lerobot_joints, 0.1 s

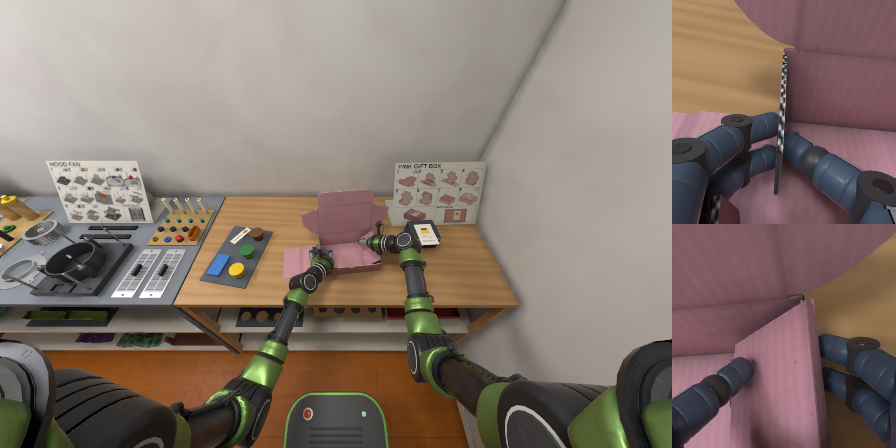R joints 3 17 77 54 -69 54, 719 -150 59, 69 13 -71, 14 -99 -4, 38, tips 0 -28 144, 12 27 146, -12 27 146. L joints -16 3 85 45 -25 58, 670 66 49, 89 12 -44, 14 -99 0, 0, tips 0 4 143, 12 -10 146, -12 -9 146. Torso joints 654. Base. Head 0 48. Camera 113 -1 838, 67 0 -74, 0 -100 0
{"right_j1.pos": 3.1, "right_j2.pos": 17.4, "right_j3.pos": 76.8, "right_j4.pos": 54.1, "right_j5.pos": -68.8, "right_j6.pos": 53.9, "right_grip.pos": 30, "right_thumb_x.pos": 0.0, "right_thumb_y.pos": -27.5, "right_thumb_z.pos": 144.2, "right_index_x.pos": 11.5, "right_index_y.pos": 27.3, "right_index_z.pos": 146.3, "right_middle_x.pos": -11.5, "right_middle_y.pos": 27.3, "right_middle_z.pos": 146.4, "left_j1.pos": -16.4, "left_j2.pos": 2.7, "left_j3.pos": 84.6, "left_j4.pos": 45.3, "left_j5.pos": -25.2, "left_j6.pos": 58.4, "left_grip.pos": 0, "left_thumb_x.pos": 0.0, "left_thumb_y.pos": 4.4, "left_thumb_z.pos": 143.5, "left_index_x.pos": 11.5, "left_index_y.pos": -9.6, "left_index_z.pos": 146.3, "left_middle_x.pos": -11.5, "left_middle_y.pos": -9.0, "left_middle_z.pos": 145.8, "t1.pos": 653.5, "forward.pos": 0.0, "left.pos": 0.0, "turn_left.pos": 0.0, "pan.pos": 0.0, "tilt.pos": 48.0}

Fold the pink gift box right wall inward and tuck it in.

{"right_j1.pos": 4.4, "right_j2.pos": 10.8, "right_j3.pos": 81.6, "right_j4.pos": 61.9, "right_j5.pos": -63.7, "right_j6.pos": 43.7, "right_grip.pos": 17, "right_thumb_x.pos": 0.0, "right_thumb_y.pos": -23.6, "right_thumb_z.pos": 144.2, "right_index_x.pos": 11.5, "right_index_y.pos": 23.3, "right_index_z.pos": 145.3, "right_middle_x.pos": -11.5, "right_middle_y.pos": 21.5, "right_middle_z.pos": 145.2, "left_j1.pos": -16.3, "left_j2.pos": 2.7, "left_j3.pos": 84.4, "left_j4.pos": 47.3, "left_j5.pos": -25.0, "left_j6.pos": 56.2, "left_grip.pos": 0, "left_thumb_x.pos": 0.0, "left_thumb_y.pos": -21.9, "left_thumb_z.pos": 126.0, "left_index_x.pos": 11.5, "left_index_y.pos": 12.4, "left_index_z.pos": 134.5, "left_middle_x.pos": -11.5, "left_middle_y.pos": 12.9, "left_middle_z.pos": 134.8, "t1.pos": 653.6, "forward.pos": 0.0, "left.pos": 0.1, "turn_left.pos": 0.0, "pan.pos": 0.2, "tilt.pos": 48.0}
